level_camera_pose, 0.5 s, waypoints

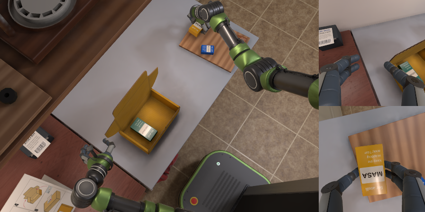R 198 1187 813, 14 98 15, 75 0 -67, 47, tips 0 -32 144, 12 31 146, -12 32 146. L -240 1067 193, -31 69 66, 90 0 44, 55, tips 0 37 145, 12 -36 147, -12 -36 146. Base. Camera 1994, 0 95 31, 100 0 0
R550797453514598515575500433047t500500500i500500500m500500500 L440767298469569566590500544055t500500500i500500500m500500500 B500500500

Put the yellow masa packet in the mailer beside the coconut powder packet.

R545779436510598518588500452032t500513497i500485496m500489498 L440767298469569566590500544056m500500501
